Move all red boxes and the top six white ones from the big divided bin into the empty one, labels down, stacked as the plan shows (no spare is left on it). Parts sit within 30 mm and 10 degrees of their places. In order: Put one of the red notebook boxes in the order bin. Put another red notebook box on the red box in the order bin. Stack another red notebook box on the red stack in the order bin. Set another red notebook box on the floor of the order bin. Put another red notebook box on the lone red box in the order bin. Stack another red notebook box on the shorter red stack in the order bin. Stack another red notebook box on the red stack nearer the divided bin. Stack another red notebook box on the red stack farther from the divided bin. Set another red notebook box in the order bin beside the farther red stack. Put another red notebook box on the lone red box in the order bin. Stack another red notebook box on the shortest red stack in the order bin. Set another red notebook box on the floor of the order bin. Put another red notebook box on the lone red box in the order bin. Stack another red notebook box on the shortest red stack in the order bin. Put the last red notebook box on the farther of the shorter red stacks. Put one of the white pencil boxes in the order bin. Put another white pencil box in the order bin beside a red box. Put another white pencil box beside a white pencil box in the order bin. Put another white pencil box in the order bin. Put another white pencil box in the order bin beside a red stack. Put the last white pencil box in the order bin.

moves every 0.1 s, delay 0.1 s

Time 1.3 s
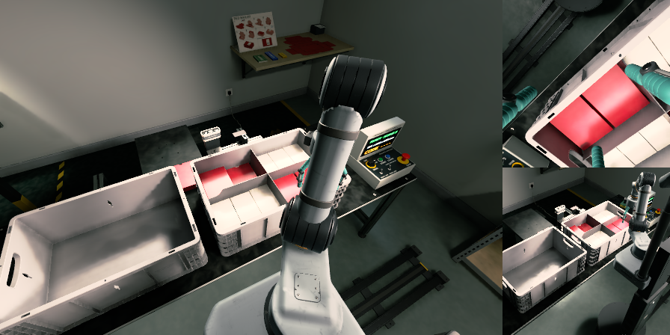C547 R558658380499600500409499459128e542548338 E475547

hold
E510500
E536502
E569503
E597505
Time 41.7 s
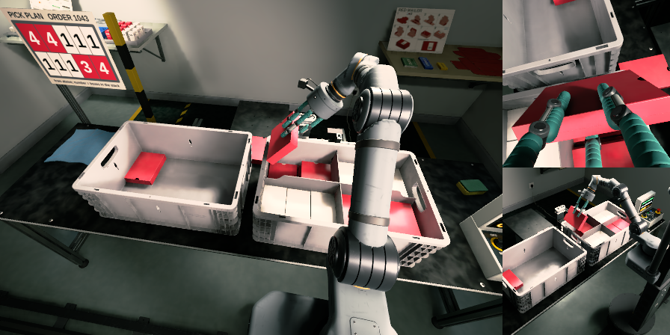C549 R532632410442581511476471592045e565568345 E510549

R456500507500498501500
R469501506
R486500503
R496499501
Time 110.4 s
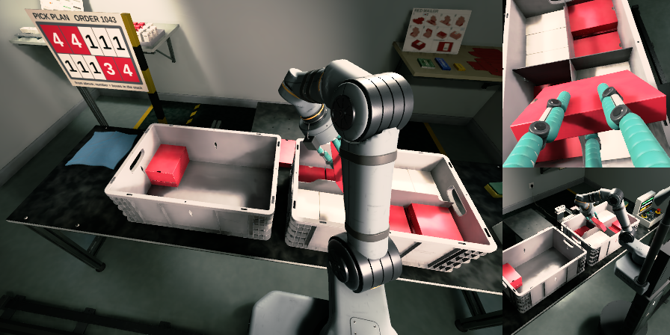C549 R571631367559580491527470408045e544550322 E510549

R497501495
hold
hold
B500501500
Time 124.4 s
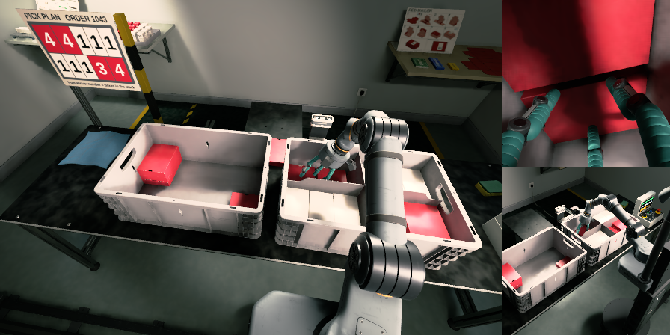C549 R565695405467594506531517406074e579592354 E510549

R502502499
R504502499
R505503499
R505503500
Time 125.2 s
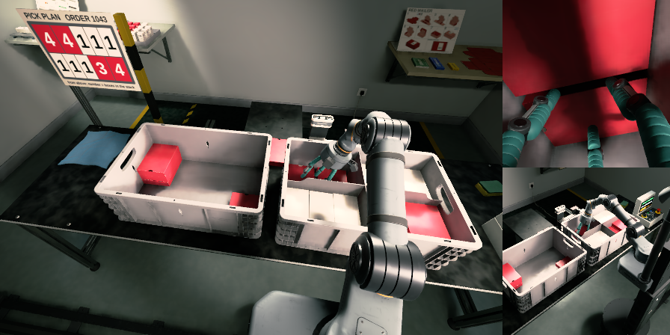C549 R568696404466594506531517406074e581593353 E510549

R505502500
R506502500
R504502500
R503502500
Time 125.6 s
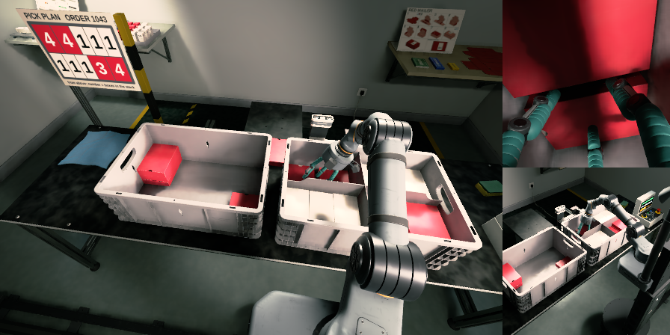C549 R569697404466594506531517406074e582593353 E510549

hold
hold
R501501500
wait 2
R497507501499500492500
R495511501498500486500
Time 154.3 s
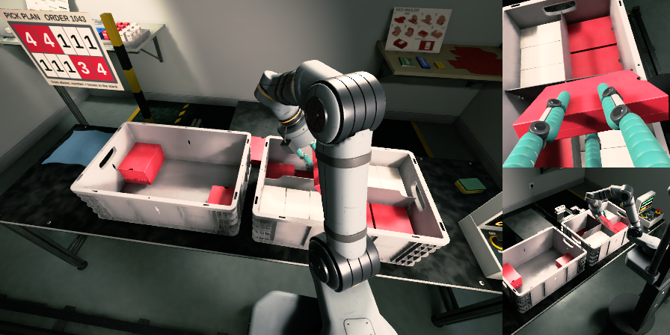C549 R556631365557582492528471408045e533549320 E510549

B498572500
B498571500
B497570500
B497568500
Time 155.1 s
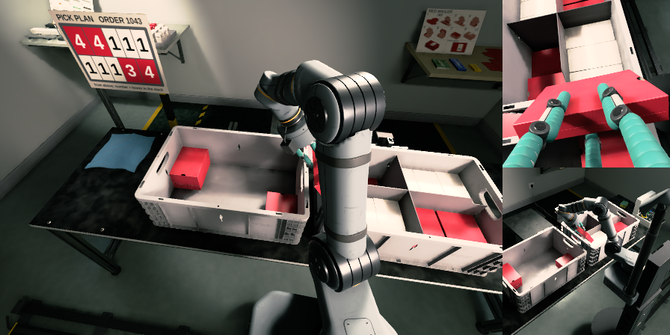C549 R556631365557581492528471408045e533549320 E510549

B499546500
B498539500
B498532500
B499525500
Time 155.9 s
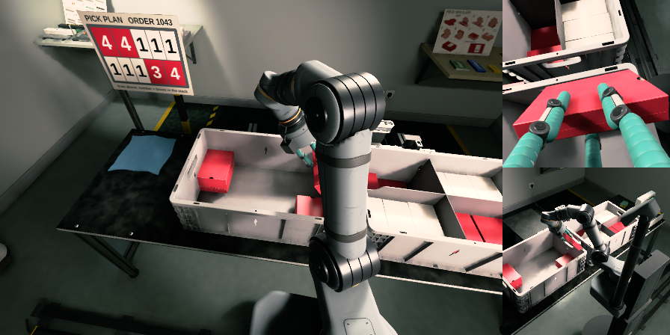C549 R556631365557581492528471408045e533549320 E510549

hold
hold
hold
hold
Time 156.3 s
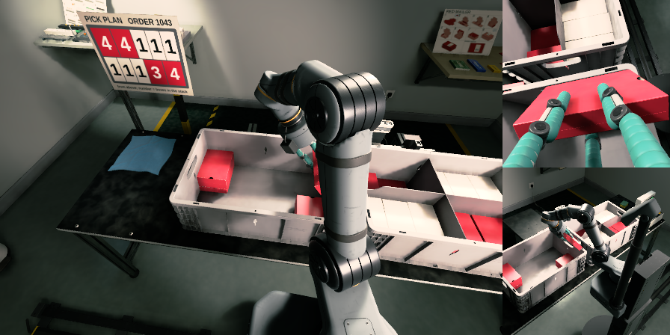C549 R556631365557582492528471408045e533549321 E510549

hold
R501516499
R502533498500501499500
R502546495
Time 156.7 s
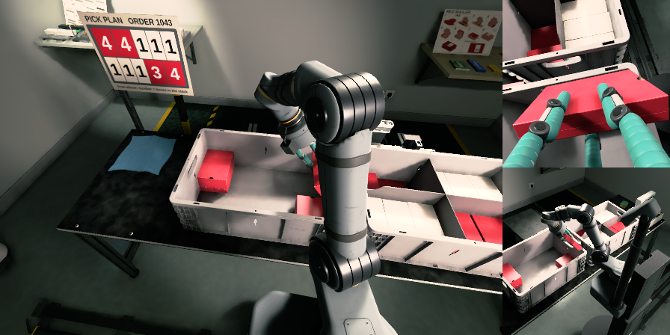C549 R556634365557582492528471408045e533550322 E510549

R501551493
R502550493
R503544495
R502534497
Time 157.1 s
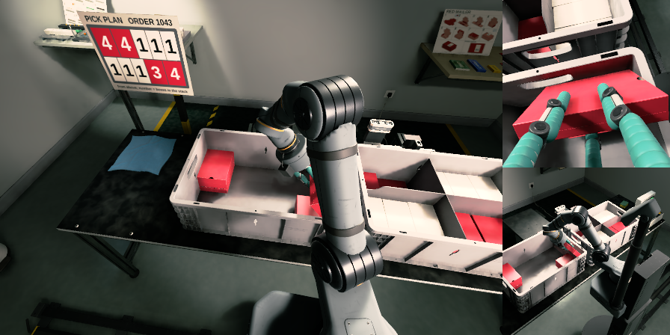C549 R557655363559580491526471408045e530556330 E510549

R502526498
R502521499
R502519499
R502519500
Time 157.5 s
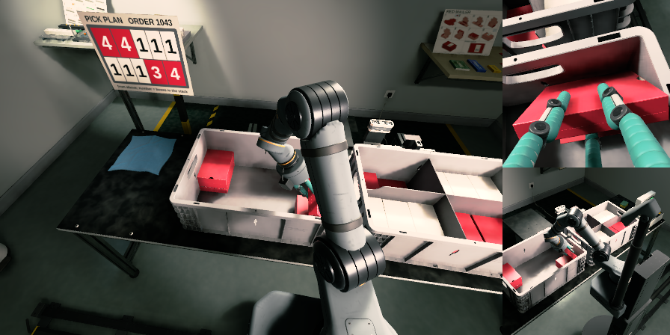C549 R559668362559581491527471408045e528561336 E510549

R502517500
R501510500
hold
hold
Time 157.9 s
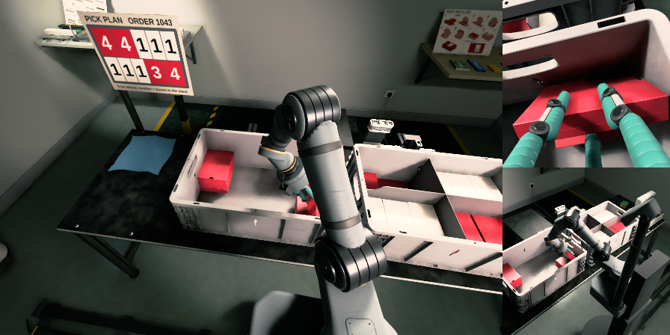C549 R559675362559581491527471408045e528565340 E510549

R500499499499500500500
hold
hold
R499501500500500501540
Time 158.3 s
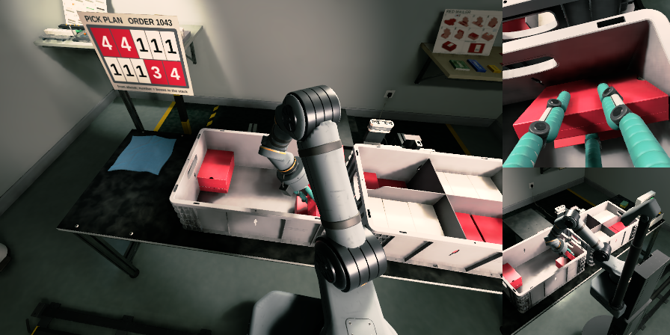C549 R559675362558581491527470408045e528565340 E510549

R499501501501500501540
R499501501501500501540
R499501500500500501540
R499501500500500501540
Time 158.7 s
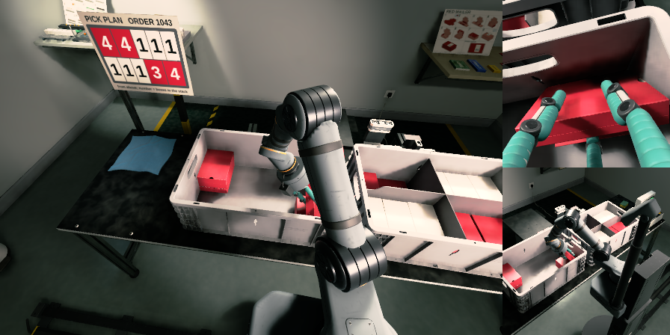C549 R559675363557582492527471408062e528565340 E510549

R499501500500500502540
R499501500500500502540
R500501500500500502539
R499504500500500503500
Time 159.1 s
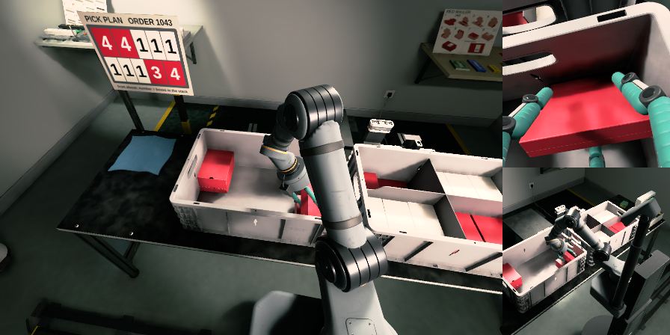C549 R559676363555583492528472408098e529565340 E510549

R499507500501500504500
R499511500501500505500
R499514500501500506500
R501518500501500506500
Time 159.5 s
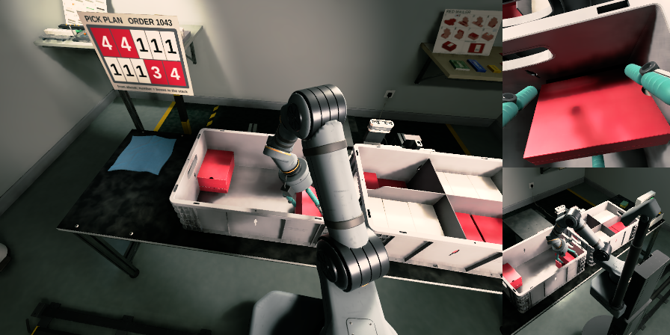C549 R558679363551586492529474408128e531565340 E510549

R502520499500500505500
R504520499500500503500
R504518499
R501511500
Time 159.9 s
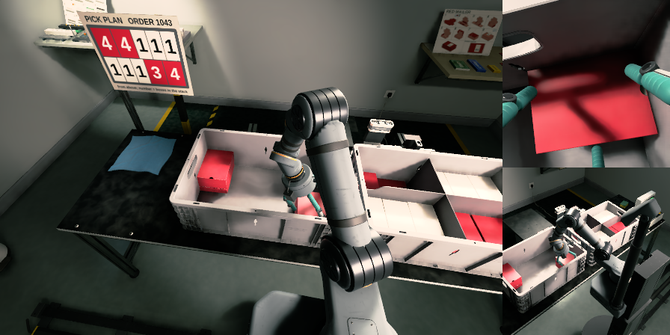C549 R559687362546589493531477408128e533569344 E510549

R497504500
R495501501
R494500501
R491499501
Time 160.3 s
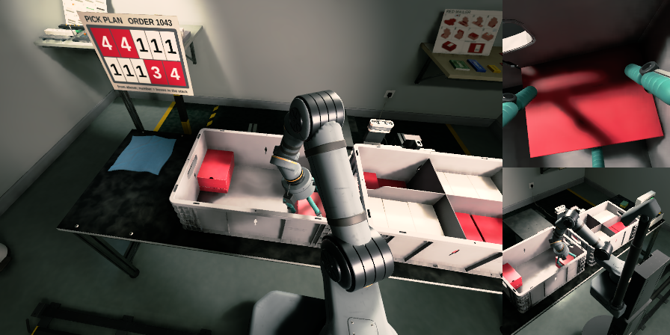C549 R559690362545589493531477408128e533571345 E510549

R489497501
R487493502
R488489503
R491480504500500502500
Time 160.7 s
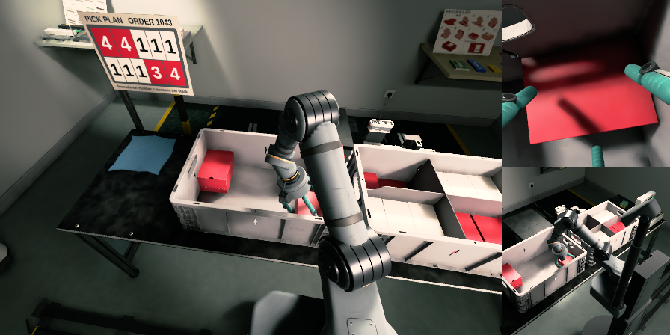C549 R554689363545589493531477408128e530570344 E510549

R493471505500500503500
R494462506501500503500
R492456507501500503500
R492453508500501504500
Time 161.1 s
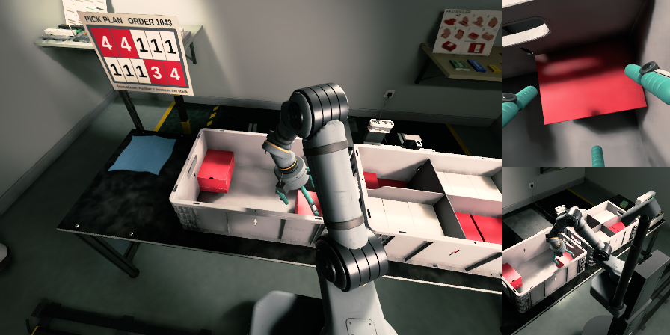C549 R550677365542591494532479408128e531562338 E510549

R491453508500501504500
R487455504
R482458499500501501500
R474468492499501498500
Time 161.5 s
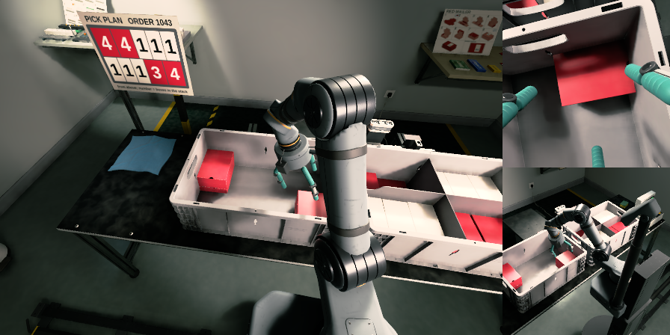C549 R546657368536593495533482407128e534553327 E510549

R471479486499502496500
R473488485499502495500
R479494487499501496500
R489498493499500497500
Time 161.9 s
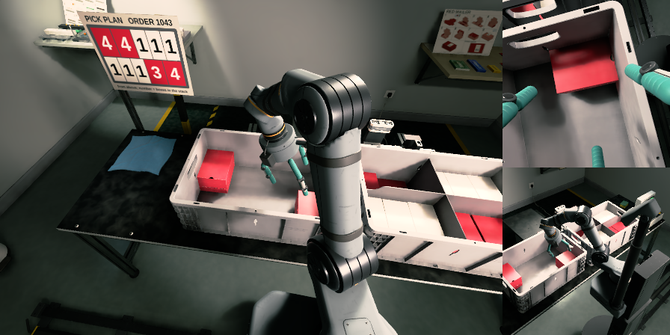C549 R535646363539592493530480407128e528551322 E510549

hold
R500500500
hold
hold
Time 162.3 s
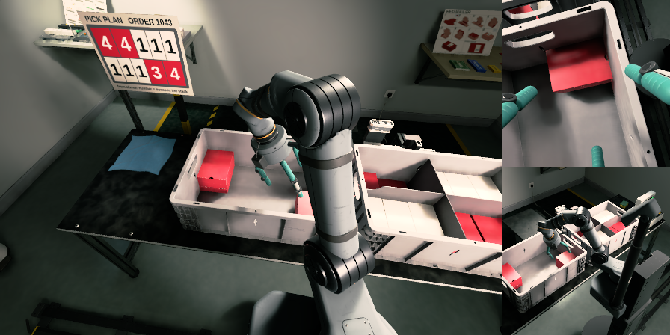C549 R532645361542590493529479407128e525551321 E510549

B500497500
B500491500
B501484500
B501478500
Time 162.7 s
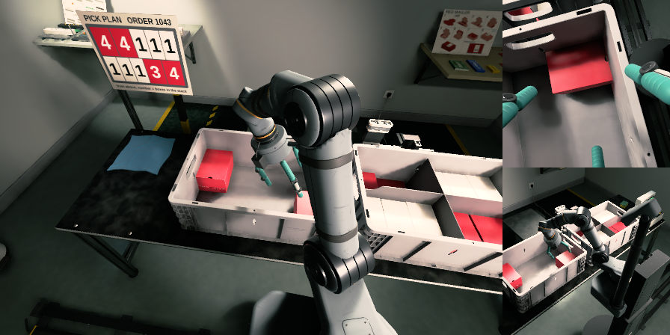C549 R532645361542590493529479407128e525551321 E510549

B501471500
B501465500
B501460500
B502455500
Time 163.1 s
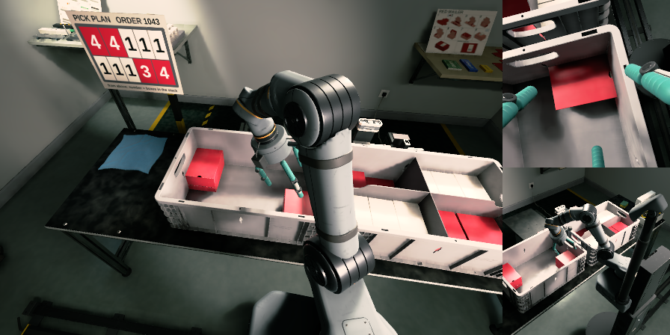C549 R532645361542590493529479407128e523551322 E510549

B502450500
B502446500
B502442500
B502438500
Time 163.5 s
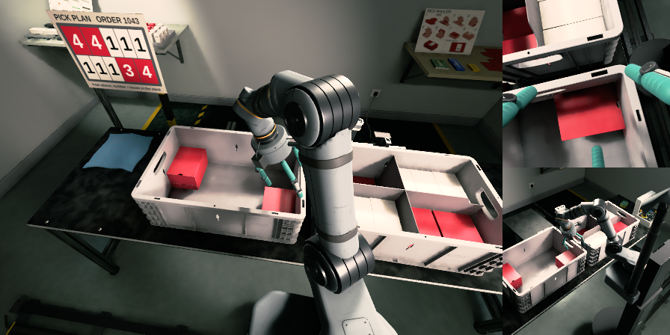C549 R532645361542590493529479407128e522551322 E510549

B502434500
B502431500
B502429500
B503428500
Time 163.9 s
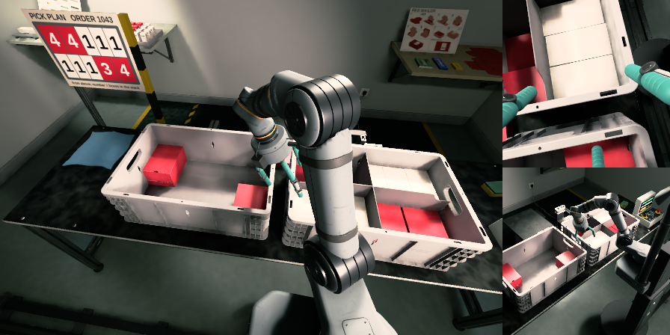C549 R532645361542590493529479407128e521551322 E510549

B503427499
B502427499
B502427500
B503427500
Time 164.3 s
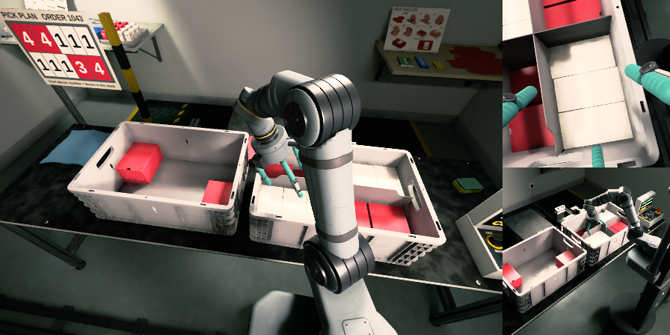C549 R532645361542591493529479407128e521551322 E510549

B503428500
B502431500
B502433500
B502436500
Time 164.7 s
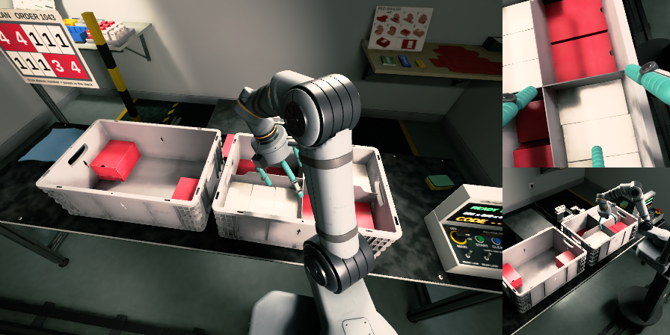C549 R532646361542591493530479407128e521551322 E510549

B502439500
B502444500
B502448500
B502452500
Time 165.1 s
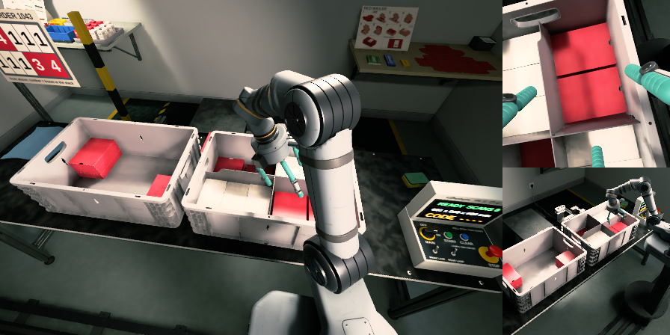C549 R532646361542591493530479407128e522551322 E510549

B502457500
B501463500
B501469500
B501475500
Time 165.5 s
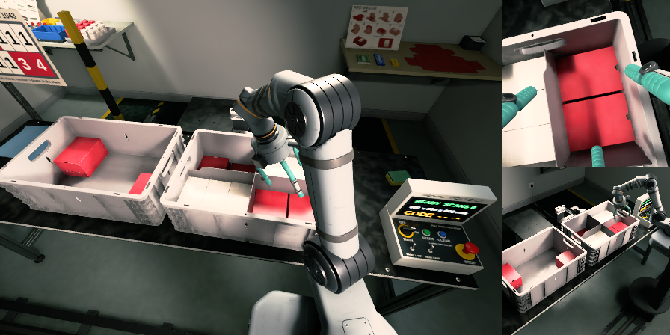C549 R532646361542591493530479407128e523551322 E510549

B500482500
B500488500
B501494500
hold
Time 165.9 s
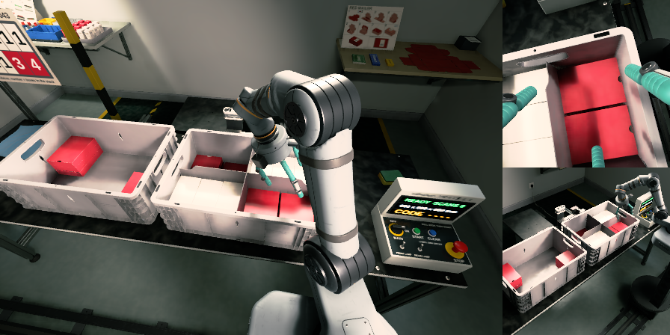C549 R532645361542591493530479407128e525551322 E510549

hold
hold
hold
hold
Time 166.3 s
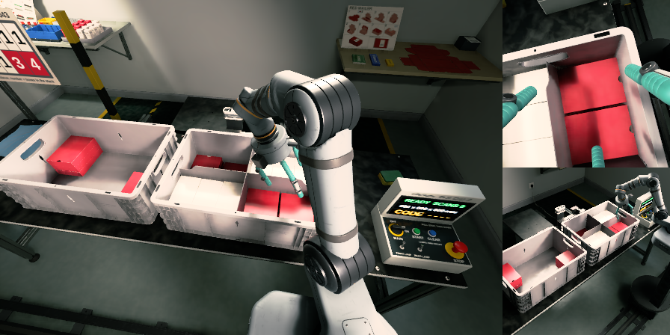C549 R532645361542591493529479407128e525551321 E510549

hold
hold
R497507500501500505460
R495516501502500510460
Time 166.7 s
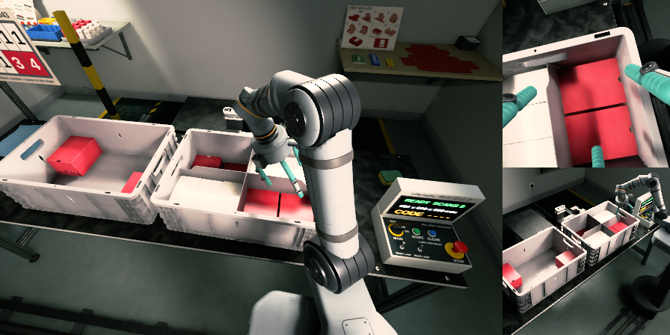C549 R531646361541591493530479407128e525551321 E510549

R494522501502500514460
R493525501503500517460
R492526501503500518462
R491525501503500519500
